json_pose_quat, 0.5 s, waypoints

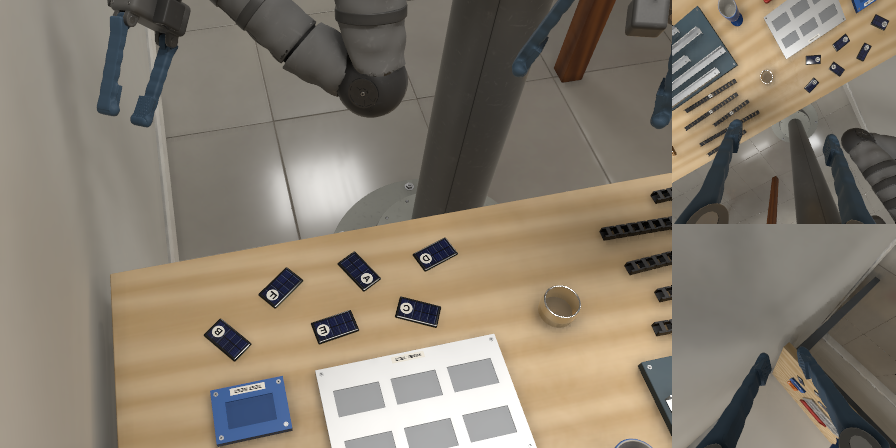R 260 -532 85, 82 -22 -53, -38 49 -79, 42. L 395 -2 285, 0 0 -100, -46 -89 0, 124. Camera 876 -246 766, -54 0 -84, -2 100 1
{"right": {"position": [0.260, -0.532, 0.085], "rotation": [0.362, -0.391, 0.783, -0.321], "gripper": 0.042}, "left": {"position": [0.395, -0.002, 0.285], "rotation": [0.000, 0.972, -0.234, 0.000], "gripper": 0.124}}

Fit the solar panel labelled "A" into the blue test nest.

{"right": {"position": [0.335, -0.446, 0.110], "rotation": [0.361, -0.668, 0.595, -0.263]}}
